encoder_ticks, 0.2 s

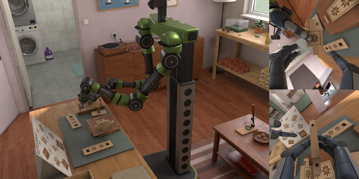R joints 2 -14 118 78 -49 60, 571 -126 1040, 89 21 -42, -4 -86 -51, 12, tips 0 -14 144, 12 15 146, -12 15 146. L joints -16 32 92 10 -105 -100, 610 -59 1089, -13 -74 -66, 56 49 -67, 87, tips 0 52 146, 12 -51 147, -12 -51 147. Torso joints 679. Base. Camera 746 1570 1996, -26 -84 -47, -94 32 -5
2074,1891,3396,2930,1487,2730,12,0,-14,144,12,15,146,-12,15,146,1866,2415,3091,2165,859,913,87,0,52,146,12,-51,147,-12,-51,147,679,0,0,2048

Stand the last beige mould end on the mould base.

2053,1894,3428,2768,1421,2818,0,0,12,129,12,-7,136,-12,-6,136,1872,2445,3086,2148,841,798,86,0,52,145,12,-51,147,-12,-51,147,679,0,0,2048
